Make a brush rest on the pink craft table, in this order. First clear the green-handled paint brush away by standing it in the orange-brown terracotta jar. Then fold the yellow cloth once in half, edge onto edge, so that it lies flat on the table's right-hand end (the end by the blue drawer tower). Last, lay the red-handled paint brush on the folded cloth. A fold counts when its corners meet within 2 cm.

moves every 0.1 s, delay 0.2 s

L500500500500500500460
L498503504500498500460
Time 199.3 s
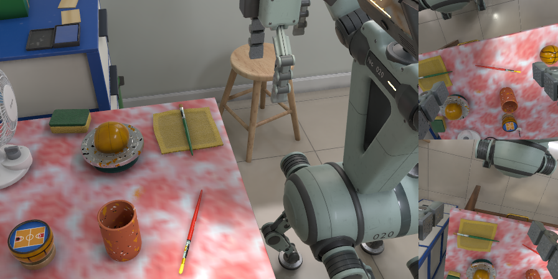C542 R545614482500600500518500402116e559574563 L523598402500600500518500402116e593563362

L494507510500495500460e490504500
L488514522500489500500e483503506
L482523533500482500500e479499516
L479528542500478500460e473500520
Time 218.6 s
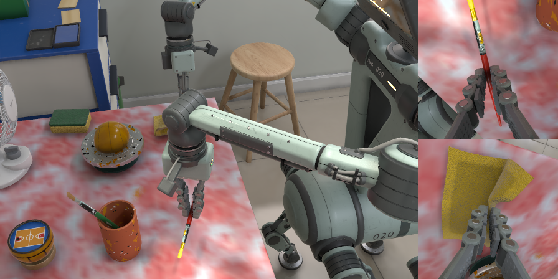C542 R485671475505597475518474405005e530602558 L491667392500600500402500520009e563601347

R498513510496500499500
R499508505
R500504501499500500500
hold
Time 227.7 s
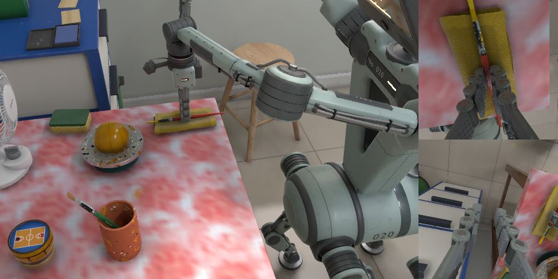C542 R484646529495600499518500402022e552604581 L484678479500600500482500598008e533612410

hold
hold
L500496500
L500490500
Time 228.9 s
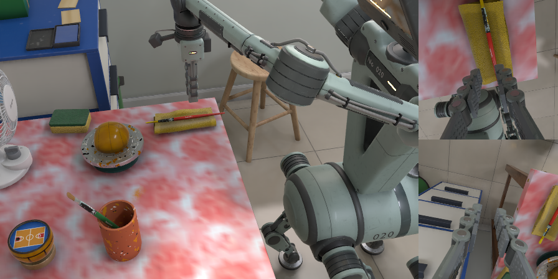C542 R484646529495600499518500402022e552604581 L491657477500600500482500598022e537599405

L520480493
L513487496
L506493498
hold
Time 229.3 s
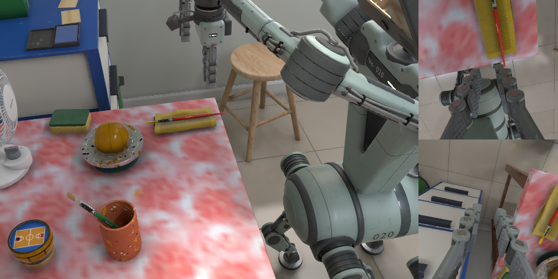C542 R484646529495600499518500402022e552604581 L501645473500600500482500598022e541591398

hold
hold
hold
L501500500
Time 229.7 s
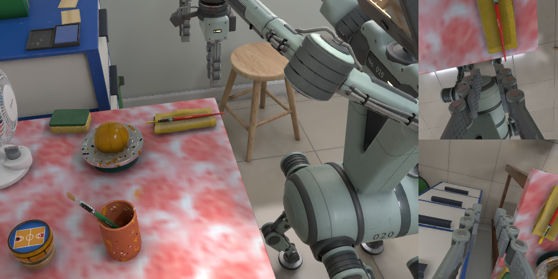C542 R484646529495600499518500402022e552604581 L503643473500600500482500598022e542590397

hold
L500500500
hold
hold
hold
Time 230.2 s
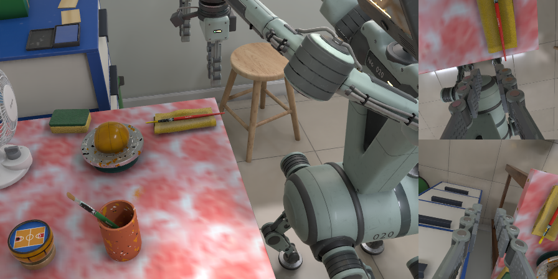C542 R484646529495600499518500402022e552604581 L503643473500600500482500598022e542590397

hold
hold
hold
hold
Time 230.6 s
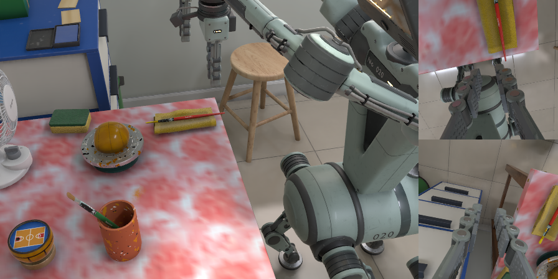C542 R484646529495600499518500402022e552604581 L503643473500600500482500598022e542590397

hold
hold
hold
hold
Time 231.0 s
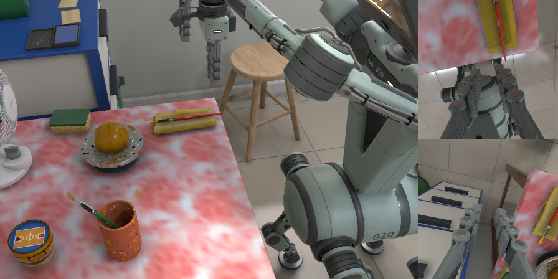C542 R484646529495600499518500402022e552604581 L503643473500600500482500598022e542590397

done
